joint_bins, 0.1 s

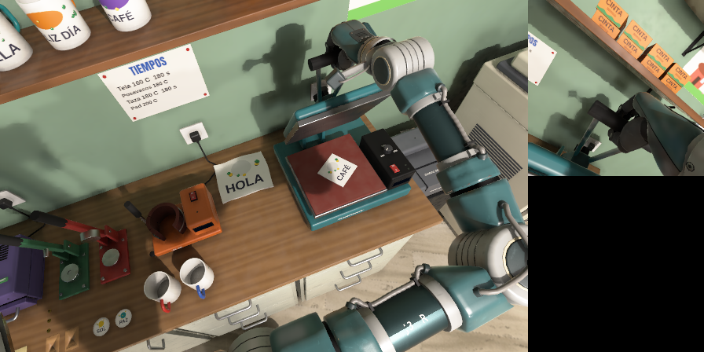R joints -51 91 67 89 91 -38 -1, 583 -518 499, 51 1 -86, 86 0 51, 0, tips 15 36 122, 21 49 123, 4 49 123, -13 49 122, -28 57 110. Torso joints 842. Camera 79 -231 951, 52 -7 -85, -33 -94 -12

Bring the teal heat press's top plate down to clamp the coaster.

129 116 128 139 123 133 127 0 129 127 128 128 127 127 128 128 128 128 128 128 129 127 128 128
